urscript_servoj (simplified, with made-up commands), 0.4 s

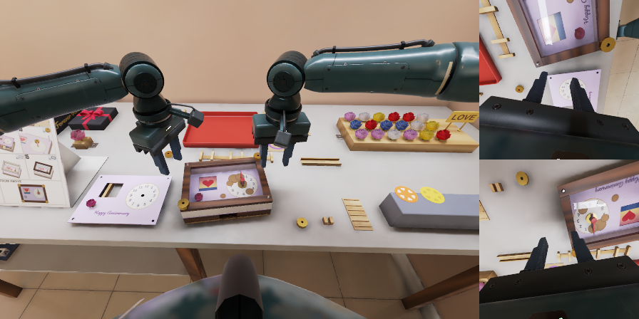R joints 104 26 -105 95 102 -80 62, 466 -84 111, 1 -1 -100, -9 100 -1, 43. L joints 91 41 -88 102 91 -92 -51, 461 165 111, 1 0 -100, -93 38 -1, 42. Torso joints 326. Base. Head 0 44. Camera 111 0 457, 72 0 -69, 0 -100 0
right: servoj([1.8189, 0.4531, -1.8372, 1.6654, 1.7728, -1.4018, 1.0784])
right: rq_move(155)
left: servoj([1.5864, 0.7173, -1.5344, 1.7812, 1.5869, -1.6086, -0.8937])
left: rq_move(157)
set_torso([0.326])
set_base([0.000, 0.000, 0.0000])
set_head([0.0000, 0.7674])

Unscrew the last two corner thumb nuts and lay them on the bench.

right: servoj([1.8330, 0.3653, -1.8775, 1.5204, 1.8255, -1.3812, 1.7360])
left: servoj([1.5779, 0.7305, -1.5172, 1.9122, 1.5929, -1.6162, -1.5302])
left: rq_move(150)
